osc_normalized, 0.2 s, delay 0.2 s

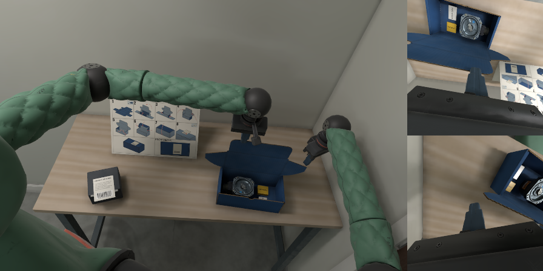R 840 -474 1019, -3 13 -99, -77 63 11, 0. L 730 -217 1153, 17 4 -98, -23 97 0, 0. Base. Camera 65 -262 1882, 64 19 -75, 35 -93 7

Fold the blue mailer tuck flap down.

[-0.003, 0.002, 0.003, 0.000, 0.000, 0.000, 1.00, -0.110, -0.026, -0.093, 0.000, 0.000, 0.000, 1.00, 0.000, 0.000, 0.000]
